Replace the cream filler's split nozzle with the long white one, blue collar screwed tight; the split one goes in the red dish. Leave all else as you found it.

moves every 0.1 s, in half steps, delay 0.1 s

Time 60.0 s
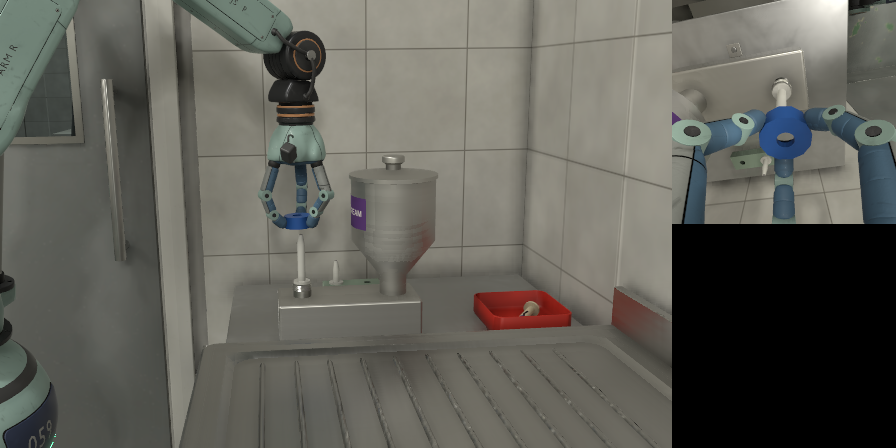C513 R485555522500600501417499556037t500474646i524514646m477513646e422453477

hold
R504508500498500500500
R508518501498496500500
R506528501498490498500
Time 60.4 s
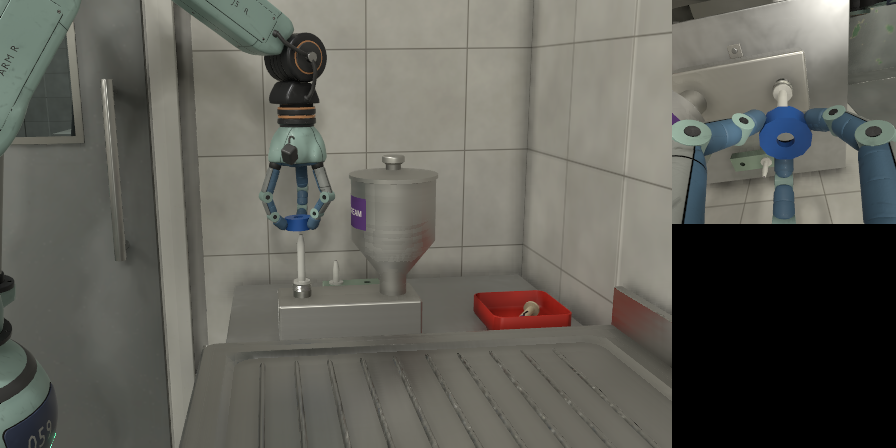C513 R486556523500600500417500555037t500475646i524514646m477513646e423454478

R502536500500484498500
R500540500500478500500
R500542500500474500500
R500546500500470500500
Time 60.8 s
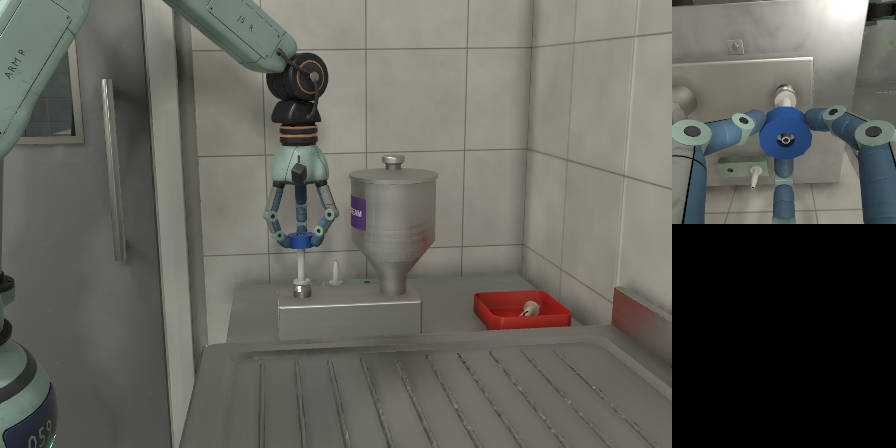C513 R487565523500600499409500542037t500475646i524514646m477513646e426456480

R500544500500466500500
R500540500500466500500
R500534500500468500500
R500528500500470500500
